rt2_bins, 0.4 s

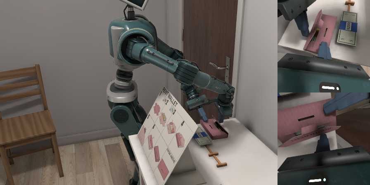R 465 -252 36, 0 30 -95, -18 94 30, 0. L 386 -233 38, 34 -66 -67, -94 -28 -20, 0. Base. Camera 66 -1637 828, -1 92 -40, 100 -1 -6

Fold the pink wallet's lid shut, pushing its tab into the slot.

0 126 127 134 128 128 128 255 128 128 128 128 128 128 255 128 128 128
